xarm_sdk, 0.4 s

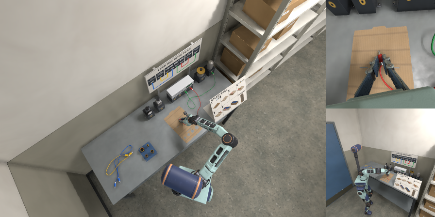R 537 264 908, 16 49 -86, 95 -31 0, 14. Base. Camera -80 149 2737, 35 16 -92, 30 -95 -6
arm.set_servo_cartesian([537.2, 263.8, 907.8, 179.9, -31.1, 72.1])
arm.set_gripper_position(89)
base.move(0.0, 0.0, 0.0)

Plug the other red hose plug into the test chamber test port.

arm.set_servo_cartesian([543.8, 267.7, 947.5, 180.2, -32.5, 70.9])
arm.set_gripper_position(0)
